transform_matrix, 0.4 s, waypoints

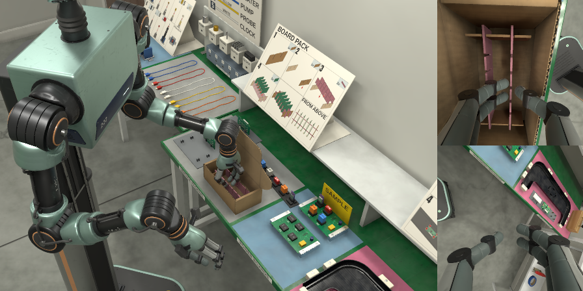R 440 -216 291, 47 15 -87, 89 -8 46, 20, tips 0 -19 145, 12 18 146, -12 18 146. L 361 290 53, 2 2 -100, -68 -73 -3, 9, tips 0 16 146, 12 -10 147, -12 -10 147. Base. Camera 656 -916 1341, -20 72 -67, 96 26 0
right matrix: 0.001 0.885 0.465 0.440 0.986 -0.079 0.148 -0.216 0.168 0.459 -0.873 0.291; gripper: 0.020; thumb: 0.000 -0.019 0.145; index: 0.012 0.018 0.146; middle: -0.012 0.018 0.146
left matrix: 0.729 -0.684 0.025 0.361 -0.685 -0.728 0.018 0.290 0.006 -0.030 -1.000 0.053; gripper: 0.009; thumb: 0.000 0.016 0.146; index: 0.012 -0.010 0.147; middle: -0.012 -0.010 0.147
base: 0.000 0.000 0.000

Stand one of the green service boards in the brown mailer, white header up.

right matrix: 0.000 0.885 0.466 0.440 0.986 -0.079 0.149 -0.216 0.169 0.459 -0.872 0.291; thumb: 0.000 -0.020 0.145
left matrix: 0.729 -0.685 0.013 0.348 -0.685 -0.728 0.024 0.296 -0.007 -0.026 -1.000 0.092; thumb: 0.000 0.016 0.145
